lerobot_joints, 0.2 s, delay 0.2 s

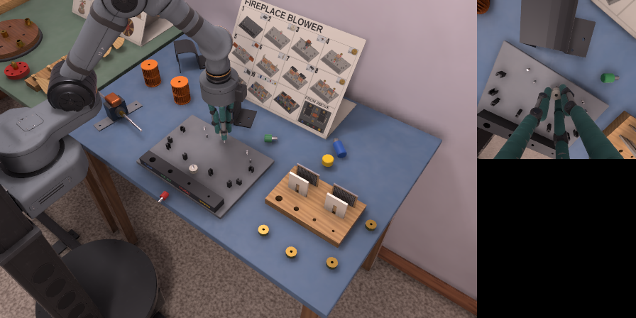R joints 4 38 31 109 -12 47 51, 481 -247 59, 0 0 -100, 97 -26 0, 22. Torso joints 684. Base. Camera -144 -841 940, 49 43 -76, 62 -78 -3
{"j1.pos": 3.5, "j2.pos": 38.3, "j3.pos": 31.0, "j4.pos": 108.7, "j5.pos": -12.4, "j6.pos": 47.0, "j7.pos": 50.8, "grip.pos": 17, "t1.pos": 683.8, "forward.pos": 0.0, "left.pos": 0.0, "turn_left.pos": 0.0}

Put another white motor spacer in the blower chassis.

{"j1.pos": 3.5, "j2.pos": 38.4, "j3.pos": 31.6, "j4.pos": 108.8, "j5.pos": -12.2, "j6.pos": 46.1, "j7.pos": 50.9, "grip.pos": 10, "t1.pos": 683.8, "forward.pos": 0.0, "left.pos": 0.0, "turn_left.pos": 0.0}
